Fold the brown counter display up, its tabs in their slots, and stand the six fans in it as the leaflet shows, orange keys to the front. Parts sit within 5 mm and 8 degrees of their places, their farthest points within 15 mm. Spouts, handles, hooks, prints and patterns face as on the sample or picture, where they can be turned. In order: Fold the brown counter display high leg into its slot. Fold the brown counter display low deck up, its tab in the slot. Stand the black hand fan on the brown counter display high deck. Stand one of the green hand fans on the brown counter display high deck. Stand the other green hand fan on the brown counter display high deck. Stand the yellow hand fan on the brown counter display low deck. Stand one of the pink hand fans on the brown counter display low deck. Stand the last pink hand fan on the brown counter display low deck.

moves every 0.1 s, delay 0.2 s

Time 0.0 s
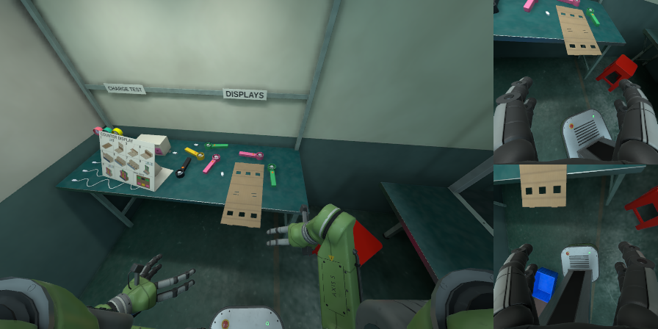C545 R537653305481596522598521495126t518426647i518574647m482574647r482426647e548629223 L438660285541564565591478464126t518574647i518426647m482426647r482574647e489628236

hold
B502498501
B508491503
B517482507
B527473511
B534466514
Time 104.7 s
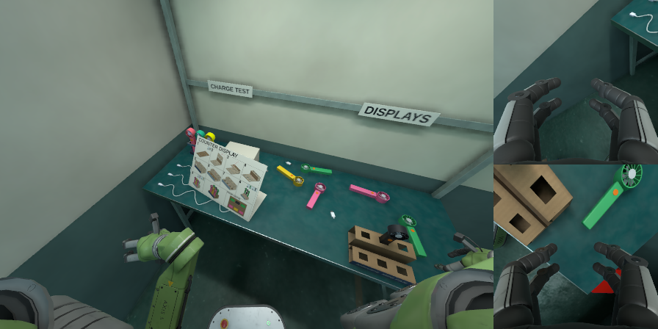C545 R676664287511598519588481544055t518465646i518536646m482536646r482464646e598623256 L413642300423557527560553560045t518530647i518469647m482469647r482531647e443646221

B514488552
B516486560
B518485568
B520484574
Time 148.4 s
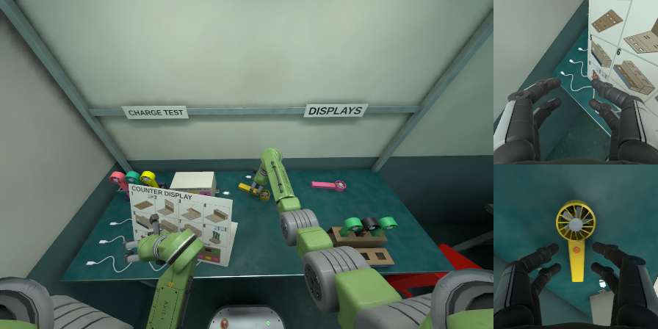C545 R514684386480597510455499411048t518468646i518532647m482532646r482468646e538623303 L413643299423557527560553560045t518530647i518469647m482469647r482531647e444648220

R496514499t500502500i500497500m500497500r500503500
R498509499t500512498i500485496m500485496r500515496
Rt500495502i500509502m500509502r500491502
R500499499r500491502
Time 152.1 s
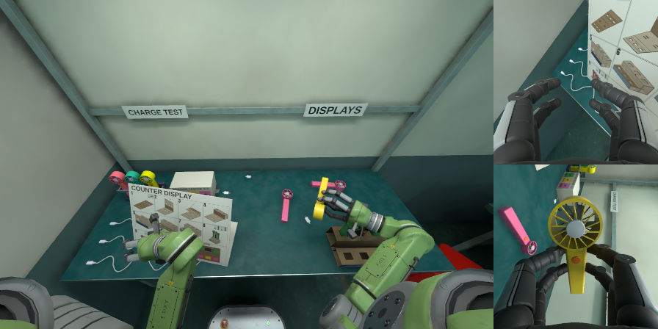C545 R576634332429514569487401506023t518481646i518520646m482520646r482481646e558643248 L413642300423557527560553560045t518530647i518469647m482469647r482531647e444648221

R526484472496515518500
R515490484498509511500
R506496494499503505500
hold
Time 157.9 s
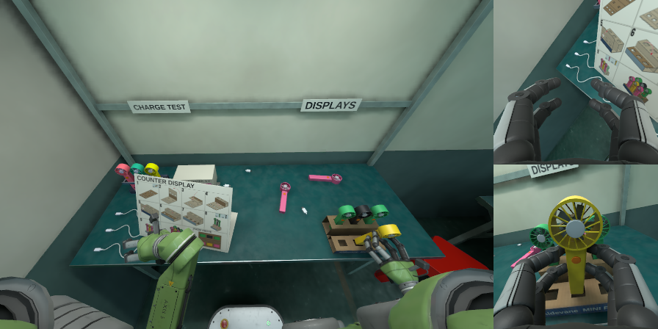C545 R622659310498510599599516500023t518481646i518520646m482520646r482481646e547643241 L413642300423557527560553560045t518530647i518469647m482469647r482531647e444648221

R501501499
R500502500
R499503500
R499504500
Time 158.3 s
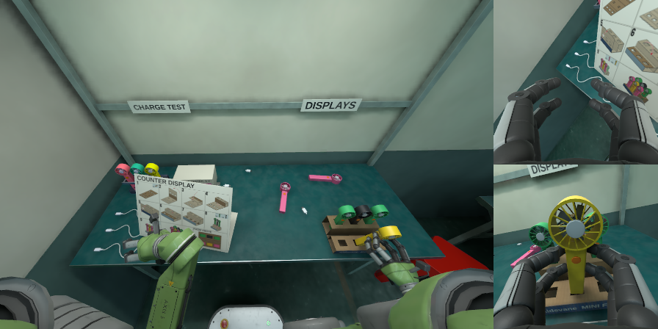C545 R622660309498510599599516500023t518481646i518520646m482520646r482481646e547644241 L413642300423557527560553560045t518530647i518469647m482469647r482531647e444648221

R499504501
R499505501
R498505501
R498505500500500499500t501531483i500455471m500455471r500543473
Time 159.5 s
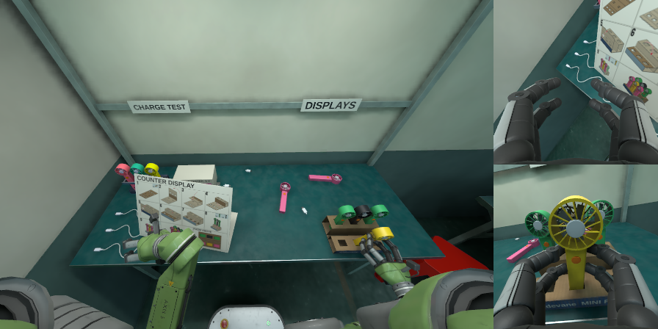C545 R620666311498513599599512501023t519481646i518520646m482520646r482481646e546644241 L413642300423557527560553560045t518530647i518469647m482469647r482531647e444648221

R496502503496500494500
R495502502496500494500
R496502502496499495500
R498501501497500497500
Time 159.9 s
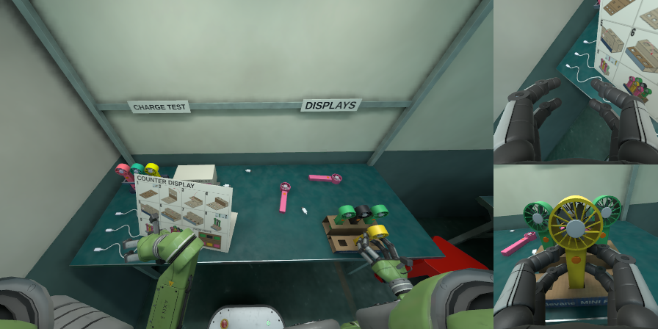C545 R619668312499519598600503500023t519481646i518520646m482520646r482481646e544644240 L413642300423557527560553560045t518530647i518469647m482469647r482531647e444648221

hold
hold
hold
Rt500523489i500465482m500466482r500533483
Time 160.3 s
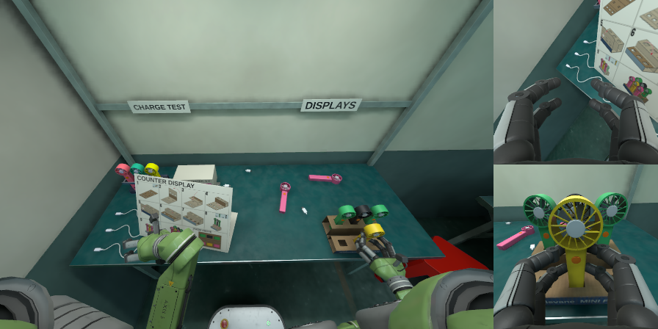C545 R618668313500523597600500500023t519481646i518520646m482520646r482481646e543644240 L413642300423557527560553560045t518530647i518469647m482469647r482531647e444648221

Rt500507498i500489497m500489497r500511497
Rt500499500i500500501m500501500r500499500
Rt500499500i500501500m500501500r500499500
Rt500499500i500501500m500501500r500499500
Rt500498499i500502499m500501499r500499499
Rt500496500i500504500m500504500r500495500
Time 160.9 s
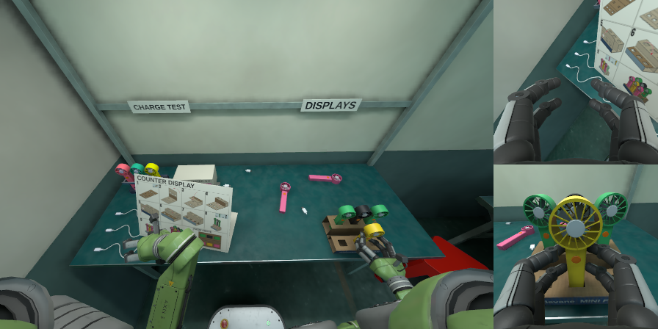C545 R618668313500523597600500500028t519479646i518523647m482522647r482478646e543644240 L413642300423557527560553560045t518530647i518469647m482469647r482531647e444648221

Rt500495500m500505500r500494500
Rm500503500r500496500
Rr500498500
R499500498
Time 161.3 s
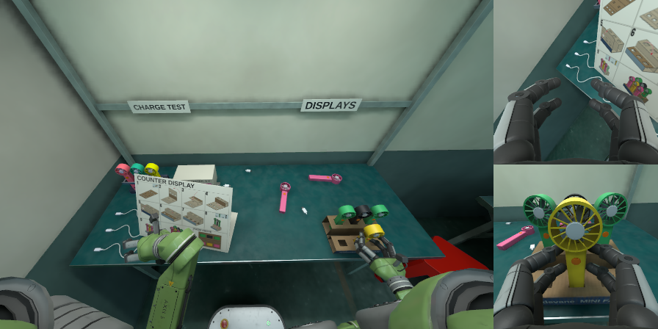C545 R618668313500522597600500500036t519474646i518526647m482526646r482474646e543644240 L413642300423557527560553560045t518530647i518469647m482469647r482531647e444648221

R499500493t500500501
R500499486t500496501i500504500m500504501r500496501
R500497480500499499500m500504500r500496500
R500494476498499499500r500497500
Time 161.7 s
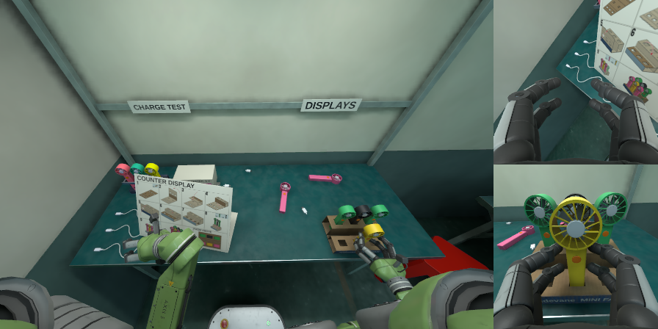C545 R618668311500523597600500500038t519473646i518527647m482527646r482473646e542644240 L413642300423557527560553560045t518530647i518469647m482469647r482531647e444648221

R501486477494498499500t500493500i500507500m500507500r500493500
R502476481490496498500r500494500
R502466492485495497500
R500458504481494496500
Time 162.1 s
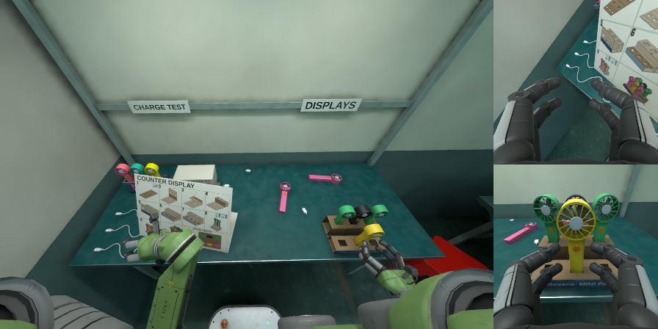C545 R618664302498528596600498502050t519467647i518532647m482532647r482467647e543642241 L413642300423557527560553560045t518530647i518469647m482469647r482531647e444648221

R496454519479493495500
R491455531480493495500
R485461541481494497500
R479469547482495498500
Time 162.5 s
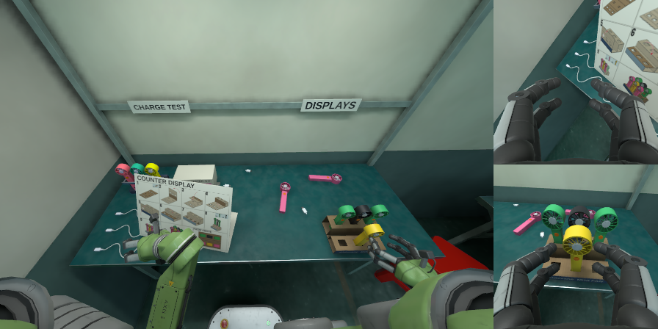C545 R618648305493553585599494512056t519464647i518536647m482536647r482464647e550636242 L413642300423557527560553560045t518530647i518469647m482469647r482531647e444648221

R472480550483497499500
R467490552484498500500
R464499552485500501500
R461507550485502502500
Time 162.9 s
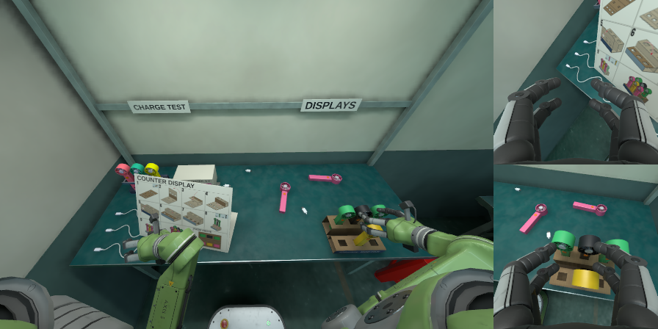C545 R608638325490573568598496519056t519464647i518536647m482536647r482464647e558630248 L413642300423557527560553560045t518530647i518469647m482469647r482531647e444648221

R458513548485503503500e504493529
R457518546486505503500e500494533
R456522543486506502500e497495533
R455525541486508502500
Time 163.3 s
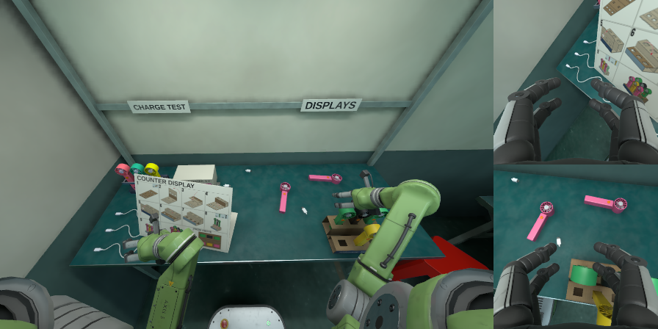C545 R592641345489586550599502516056t519464647i518536647m482536647r482464647e561626261 L413642300423557527560553560045t518530647i518469647m482469647r482531647e444648221

R454528538486509501500
R454530535486510501500
R455531532487511500500
R457532530487513499500
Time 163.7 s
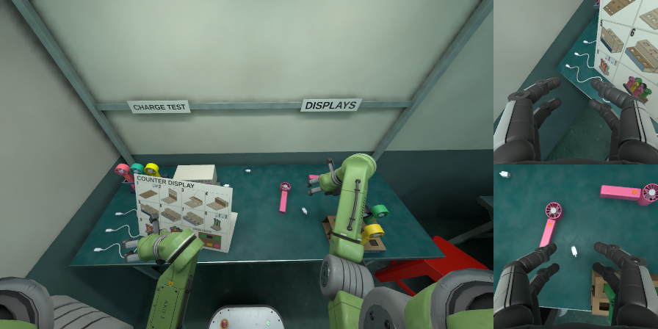C545 R574652361493594532600506504056t519464647i518536647m482536647r482464647e557622275 L413642300423557527560553560045t518530647i518469647m482469647r482531647e444648221

R461534526487513499500
R467535522488513499500
R475535516491511498500
R483533510494508498500
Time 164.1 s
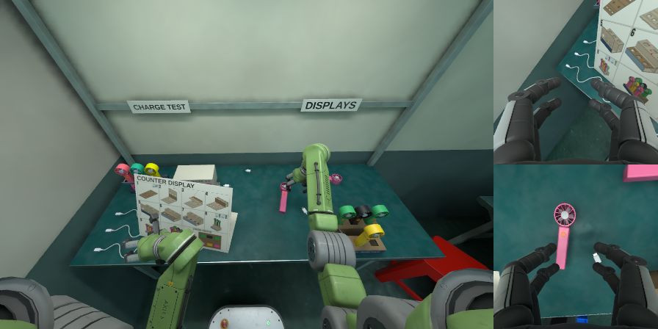C545 R557665373499599514599504485056t519464647i518536647m482536647r482464647e551617291 L413642300423557527560553560045t518530647i518469647m482469647r482531647e444648220

R492528505496505499500e496505513 Le500499501
R497521501e499507507
R500511500
R501504499
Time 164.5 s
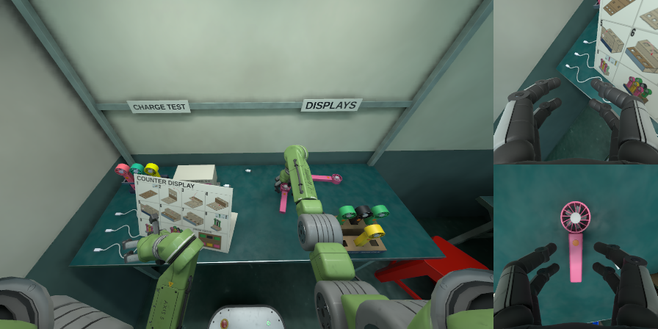C545 R551677377502600505597499475056t519464647i518536647m482536647r482464647e549617297 L413642299423557527560553560045t518530647i518469647m482469647r482531647e444647220

R501500499
hold
hold
hold
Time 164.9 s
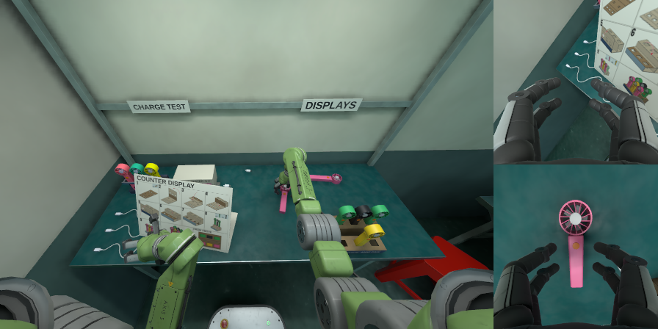C545 R551679378502600505597500475056t519464647i518536647m482536647r482464647e549617297 L413642300423557527560553560045t518530647i518469647m482469647r482531647e444647220

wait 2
R501506499t500504500i500496500m500497500r500503500
R501513500500501501500t500505500i500495500m500495500r500505500
R501518500t500505500i500495500m500495500
R501519501t500501500i500499500m500499500r500501500
R501519501t500509498i500488498m500488498r500512498
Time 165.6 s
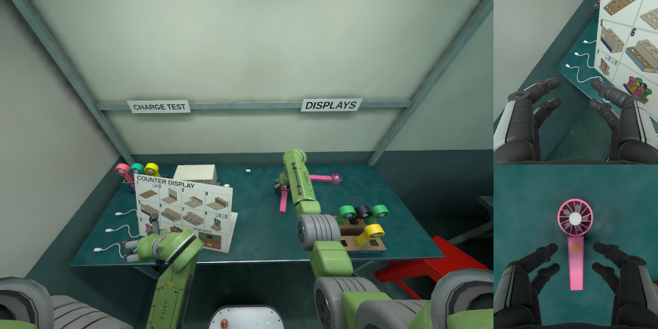C545 R551683378501600505597500474049t519467647i518532647m482533647r482467647e549618298 L413642300423557527560553560045t518530647i518469647m482469647r482531647e444647220

R501515501t500502500i500498500m500498500r500502500
R500509499t500507498i500491498m500491498r500509498
R500502499501501500500t500497501i500504501m500504501r500497501
hold
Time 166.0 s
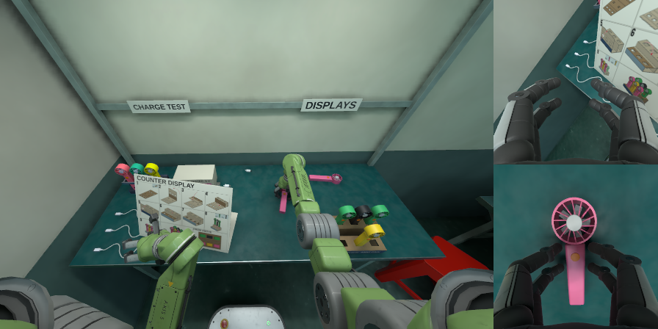C545 R551690378501600505597500474037t519473646i518526646m482526646r482473646e549619298 L413642299423557527560553560045t518530647i518469647m482469647r482531647e444647220

Ri500505501
Rt500503500i500497500m500497500r500502500
Rt500506500i500495500m500495500r500505500
Ri500495500m500495500
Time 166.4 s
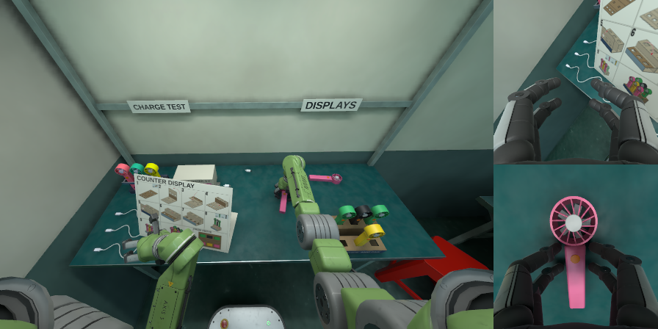C545 R551690379501600505596501473042t519471647i518529647m482529647r482471647e549620298 L413642300423557527560553560045t518530647i518469647m482469647r482531647e444647220

Rt500505500i500495500m500495500r500505500
Rt500505500i500495500m500495500r500505500
Rt500506500i500495500m500495500r500505500
Rt500501500i500499500m500499500r500505500
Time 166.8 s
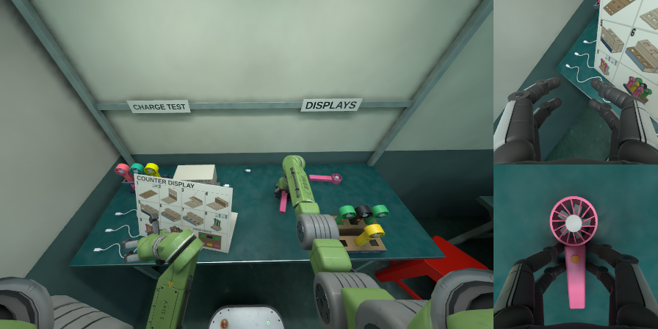C545 R551690379501600505596501473029t519477647i518523647m482523647r482477647e549620298 L413642299423557527560553560045t518530647i518469647m482469647r482531647e444647220

Rt500513495i500481493m500482493r500517493
Rt500525488i500464482m500464482r500534483
Rt500534481i500453470m500453470r500545471
R500498499
R501491499500499500500m500455471
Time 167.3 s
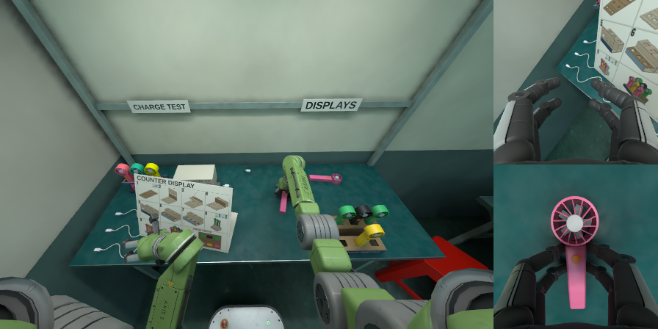C545 R551690378501600505596501473024t519481646i518520646m482520646r482481646e549620298 L413642299423557527560553560045t518530647i518469647m482469647r482531647e444647220

R504483499501498501500
R511474499504495502500
R521469498506492503500
R533466497509489504500
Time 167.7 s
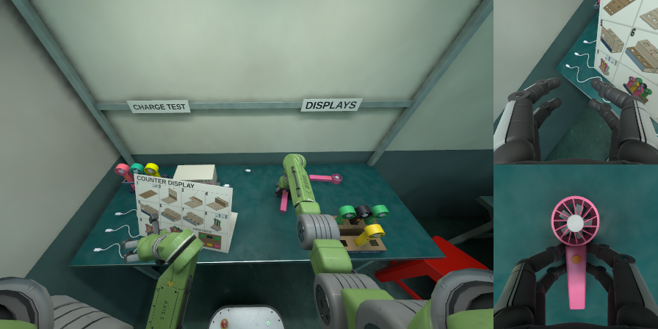C545 R552686378500600507597502475023t519481646i518520646m482520646r482481646e551619296 L413642299423557527560553560045t518530647i518469647m482469647r482531647e444647220

R544465495512487505500
R553467493514486505500
R557469492515486504500
R558472491515488502500e526508484 Le500499501
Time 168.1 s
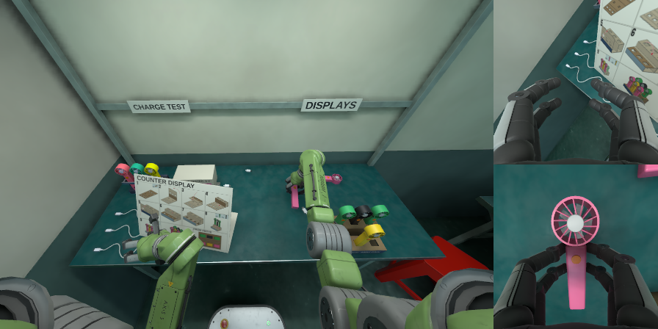C545 R567672378492597521599510492023t519481646i518520646m482520646r482481646e559621288 L413642299423557527560553560045t518530647i518469647m482469647r482531647e444647220

R558474490516489501500
R558475487517491500500
R558475485518492499500
R558475483519493498500
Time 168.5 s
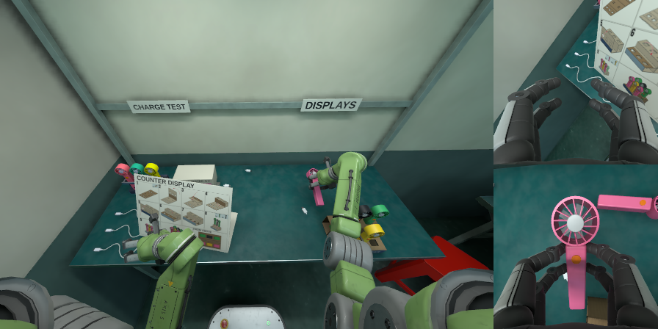C545 R591661375484590540598512512023t519481646i518520646m482520646r482481646e570624281 L413642300423557527560553560045t518530647i518469647m482469647r482531647e444647220

R557476481520494498500
R556477478521495497500
R556477474522496497500
R554478469522498497500
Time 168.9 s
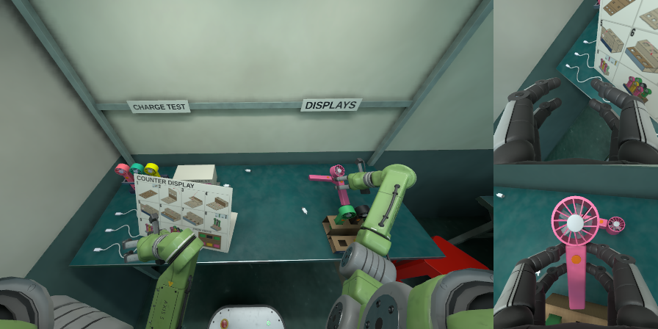C545 R615650368481576562597505524023t519481646i518520646m482520646r482481646e579625273 L413642300423557527560553560045t518530647i518469647m482469647r482531647e443647220

R550480464522500497500
R544484458522501499500
R537489452522502501500
R528497446522504503500
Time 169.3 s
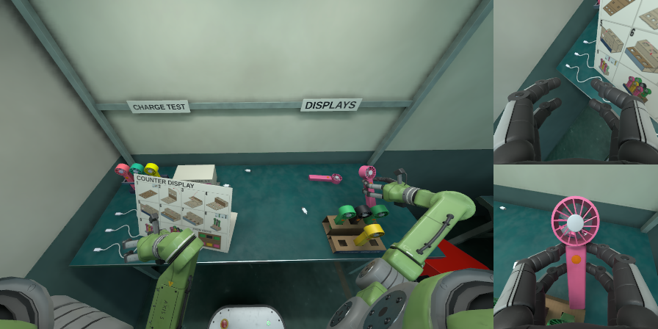C545 R637641355482554582596493526023t519481646i518520646m482520646r482481646e586628263 L413642300423557527560553560045t518530647i518469647m482469647r482531647e443647220

R518505442521505505500
R504514442520506509500
R494521445520507511500
R485528451521508513500
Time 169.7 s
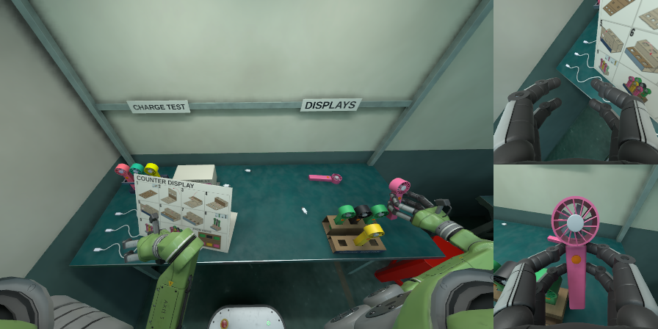C545 R648640333485526596598491518023t519481646i518520646m482520646r482481646e582634250 L413642300423557527560553560045t518530647i518469647m482469647r482531647e443647221

R480530458521509515500
R479529469519509515500
R481525478516507513500
R487515489509504508500
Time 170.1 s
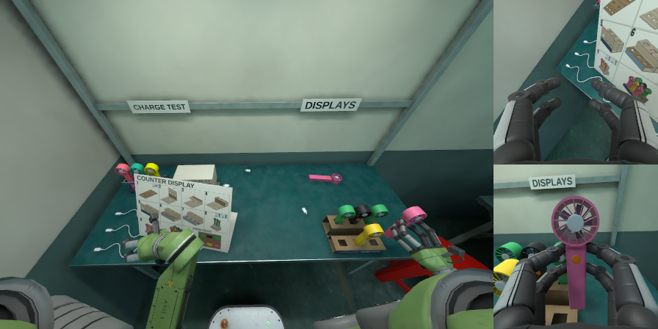C545 R643650314496495600600506504023t519481646i518520646m482520646r482481646e568643243 L413642300423557527560553560045t518530647i518469647m482469647r482531647e443647221

hold
R499499500501500501500
R499500500
hold
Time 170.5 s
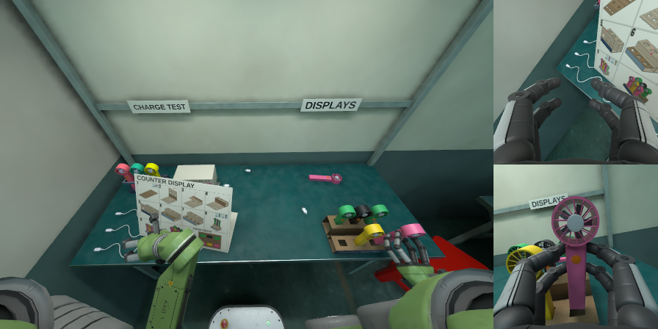C545 R639655310503483599599515500023t519481646i518520646m482520646r482481646e564644242 L413642300423557527560553560045t518530647i518469647m482469647r482531647e444647221

hold
hold
R498499500
R498499501
hold
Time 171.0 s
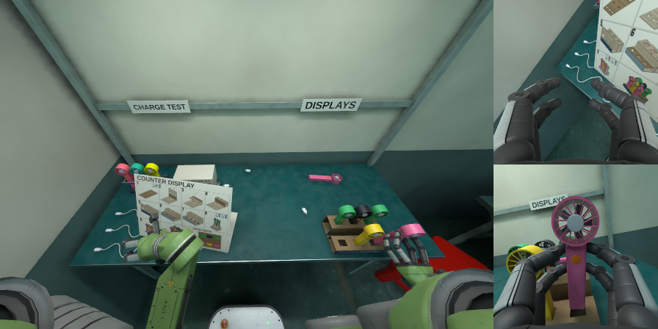C545 R639655310503483598599516500023t519481646i518520646m482520646r482481646e564644242 L413642300423557527560553560045t518530647i518469647m482469647r482531647e444647221

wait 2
R499500499
R498502500
R498504501500500499500
R498505501
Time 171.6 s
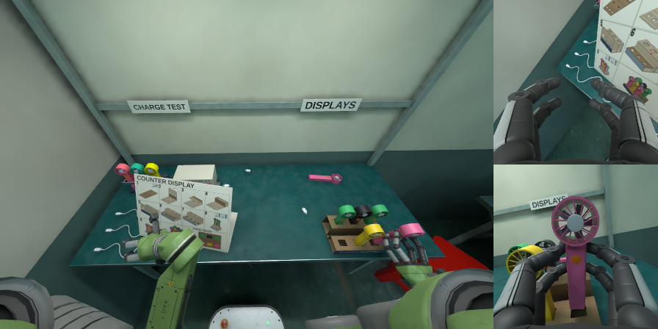C545 R639656310503483598599516500023t519481646i518520646m482520646r482481646e563645242 L413642300423557527560553560045t518530647i518469647m482469647r482531647e443647221

R498505500
R499505500
R499503500
R499502499
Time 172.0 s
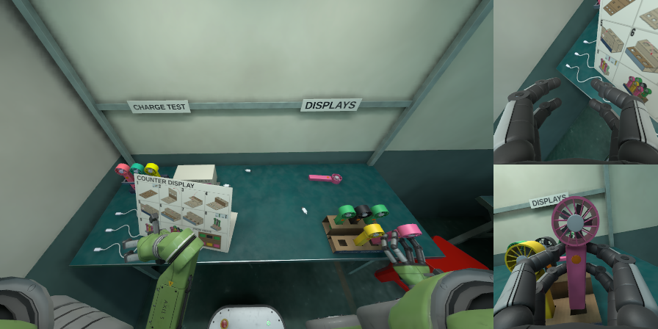C545 R638658310502483598599515500023t519481646i518520646m482520646r482481646e564645242 L413642300423557527560553560045t518530647i518469647m482469647r482531647e443647221

R500501497t499531483i500454470r500543473
R501500497
R501501498
R500502499
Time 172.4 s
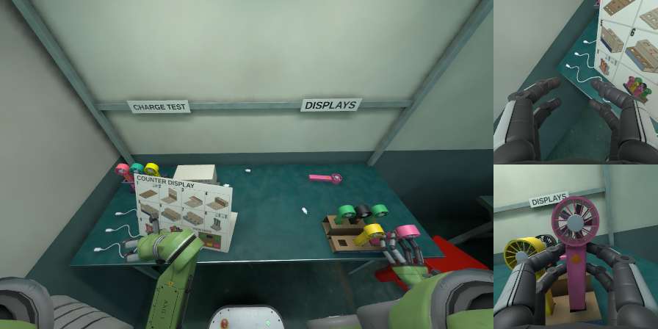C545 R638659310502483598599515500023t518481646i518520646m482520646r482481646e564645242 L413642300423557527560553560045t518530647i518469647m482469647r482531647e444647221

R500503500
R499504500
R498504500
R498505500
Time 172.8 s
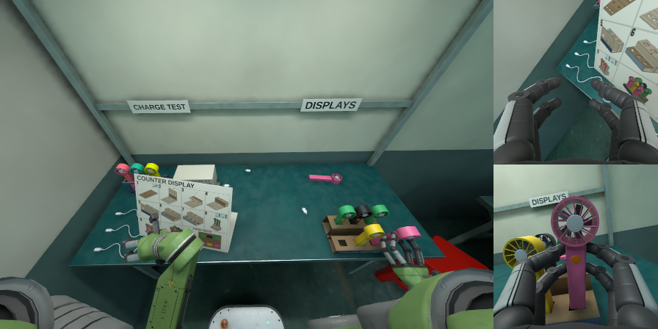C545 R639660310502483598599515500023t518481646i518520646m482520646r482481646e565645242 L413642300423557527560553560045t518530647i518469647m482469647r482531647e444647221

R498505501
R498505501
R498505500
R498505500499500499500
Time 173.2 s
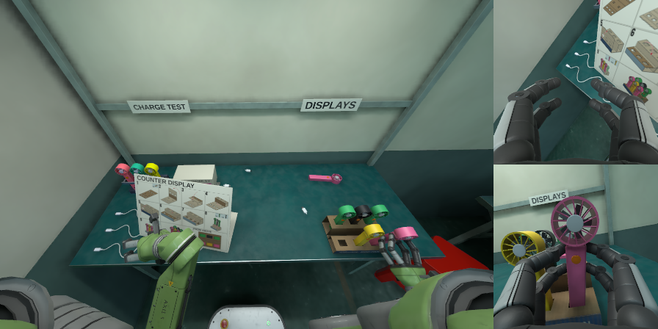C545 R638662310502483598599515500023t518481646i518520646m482520646r482481646e565645242 L413642300423557527560553560045t518530647i518469647m482469647r482531647e443647221

R498504501
R497504501498499498500
R497504501498499497500
R497503502497500496500
